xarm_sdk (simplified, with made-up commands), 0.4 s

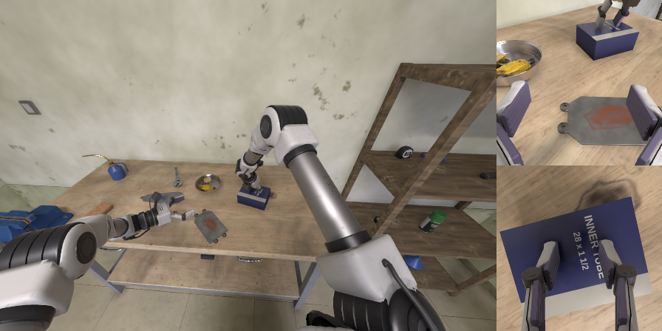R 635 -436 78, 18 -43 -88, -92 -39 -1, 43. L 682 -109 117, 11 -97 -19, -99 -12 1, 96. Camera 130 -50 674, 68 -45 -58, -56 -83 0
right.set_servo_cartesian([635.2, -435.9, 77.6, -179.7, -28.0, -67.5])
right.set_gripper_position(384)
left.set_servo_cartesian([682.2, -109.0, 117.0, 176.5, -78.9, -79.8])
left.set_gripper_position(850)

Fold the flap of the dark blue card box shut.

right.set_servo_cartesian([644.2, -475.6, 75.4, -179.7, -28.3, -85.1])
right.set_gripper_position(386)
left.set_servo_cartesian([682.5, -109.3, 116.8, 176.5, -78.9, -79.8])
